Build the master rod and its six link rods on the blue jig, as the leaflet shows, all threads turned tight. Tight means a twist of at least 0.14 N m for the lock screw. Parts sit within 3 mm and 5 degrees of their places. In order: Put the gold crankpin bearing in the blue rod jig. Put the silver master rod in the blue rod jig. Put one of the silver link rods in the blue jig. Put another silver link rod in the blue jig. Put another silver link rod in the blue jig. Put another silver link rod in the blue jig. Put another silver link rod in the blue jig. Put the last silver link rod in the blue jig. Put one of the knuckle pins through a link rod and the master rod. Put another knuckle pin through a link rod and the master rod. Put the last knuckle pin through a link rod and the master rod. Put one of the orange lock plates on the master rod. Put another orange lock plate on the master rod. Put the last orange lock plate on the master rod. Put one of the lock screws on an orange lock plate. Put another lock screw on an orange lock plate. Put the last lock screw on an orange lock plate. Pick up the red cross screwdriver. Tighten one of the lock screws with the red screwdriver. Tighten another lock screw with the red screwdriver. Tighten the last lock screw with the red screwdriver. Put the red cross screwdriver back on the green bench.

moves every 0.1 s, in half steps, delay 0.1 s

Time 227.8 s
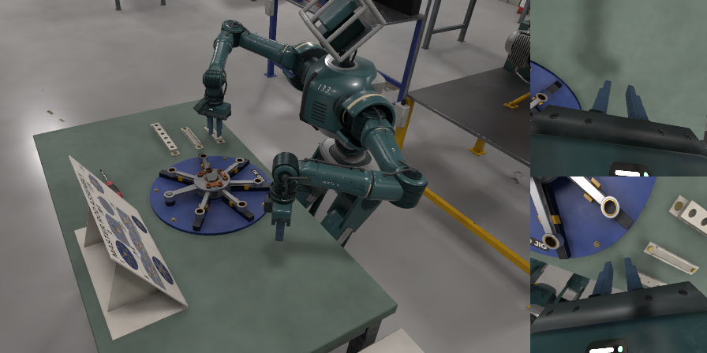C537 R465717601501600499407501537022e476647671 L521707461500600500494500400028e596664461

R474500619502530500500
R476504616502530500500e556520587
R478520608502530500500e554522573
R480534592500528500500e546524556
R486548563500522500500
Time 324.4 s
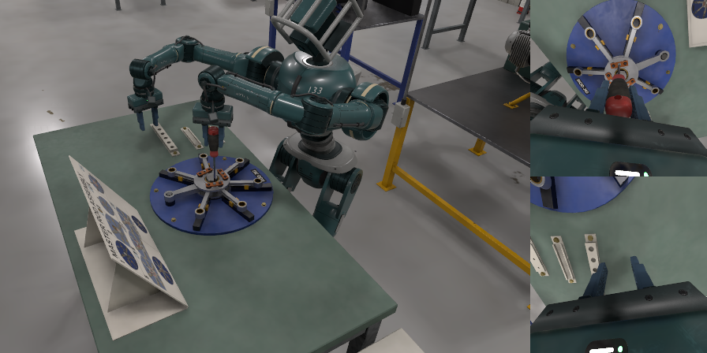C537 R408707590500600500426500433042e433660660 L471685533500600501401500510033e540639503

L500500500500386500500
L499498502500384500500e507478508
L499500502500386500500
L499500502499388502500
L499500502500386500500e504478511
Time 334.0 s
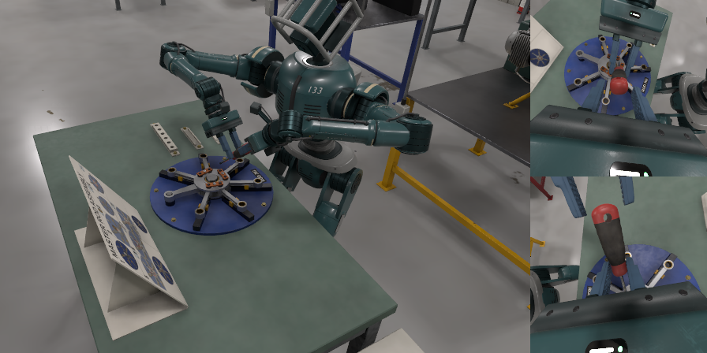C537 R490691526543577453426500433027e428651617 L498674515452569555575499567047e600639482

L506490492
hold
hold
hold
R473504504503502502500 L518510484497500498500
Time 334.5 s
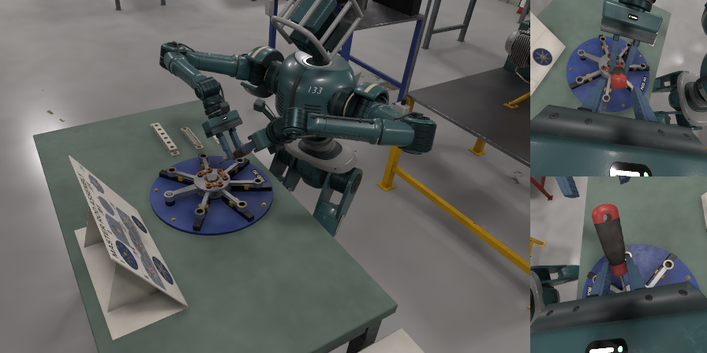C537 R489691526543577453426500433027e428651617 L500672513452569555575499567047e602639482

R444510509506502505500 L539520467494500495500e533502503
R412516511508504506500 L564530449489500491500
R385522516511504509500 L585540432487500487500
R375524518513504510500 L593544425486500486500
R373524519514506511500 L594546424484500485500e560520515
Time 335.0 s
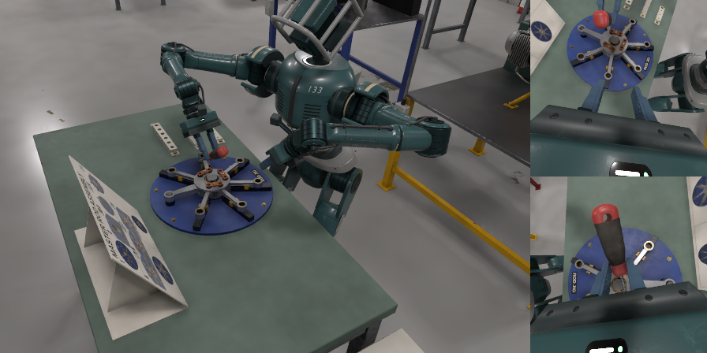C537 R468695529537583457424501435027e427654624 L516679500457576548574499567047e612642483

R373524519514506514500e501498511 L594546424481500482500e554518515
R373524519516506515500 L595546422479500481500e549518516
R370522519516506518500 L596546421478500480500e546518516
R371524518518506519500 L596546421475500477500e539518516
R371524518519506521500 L596546421473500476500e534518515
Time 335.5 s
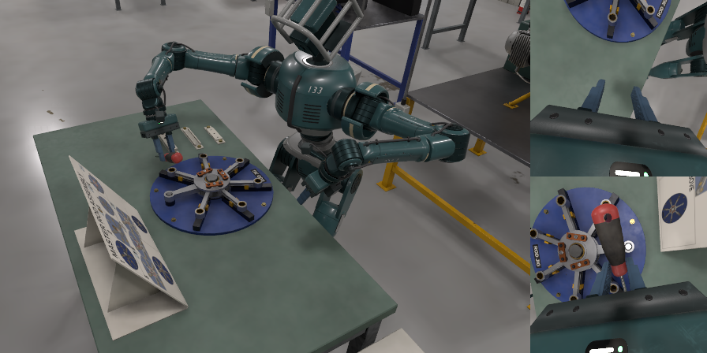C537 R432702534524592468421499439027e427654627 L542692479471590533574499567047e627648488

R370524519521506522500 L596546421472500475500e530518514
R371530518520508523500 L592546423472500475500e526516513
R375540516520508523500 L583542431475500477500
R381556515520506526500 L569534442478500480500
R394568515520506526500 L555526454481500482500
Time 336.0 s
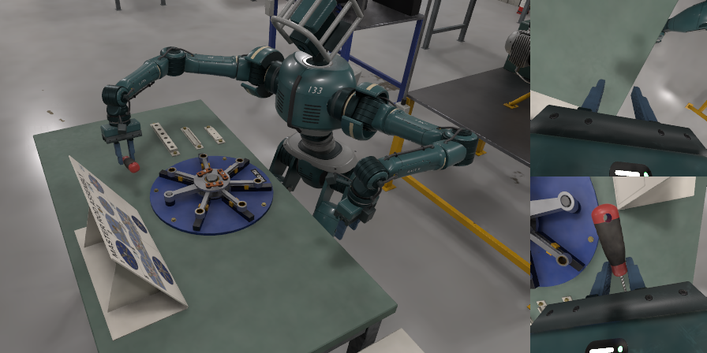C537 R398711539504599485418495443027e428655616 L567704459492599510574500568047e635653492

R420580511515504520500 L535516469484502488500
R451586504508502512500 L522508482489500491500
R476580501
R491566498 L502500497
R497546498
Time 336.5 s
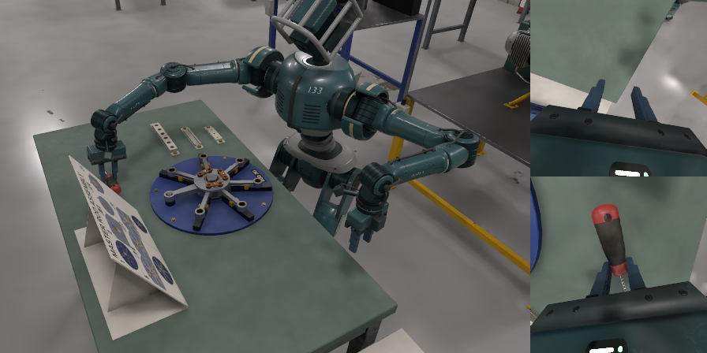C537 R382732541492600495417490445027e430664605 L574707453500600500573500568047e638655493

R500528497
R501514498
hold
R500500500
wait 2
R500500500500500500510
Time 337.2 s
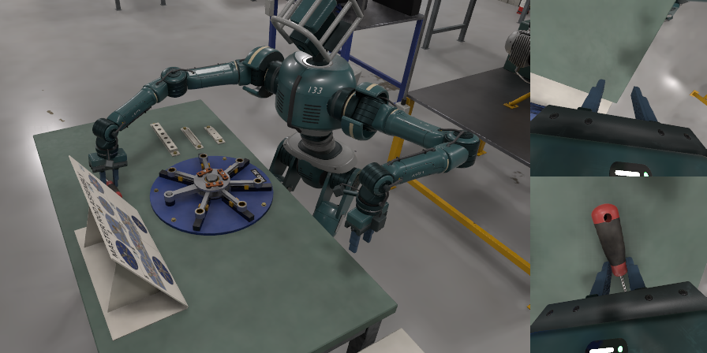C537 R382738541491599495417490445027e430668603 L574707453500600500573500568047e638655493

R500500500500500500509
hold
hold
R500490500
R502476501
R503458502
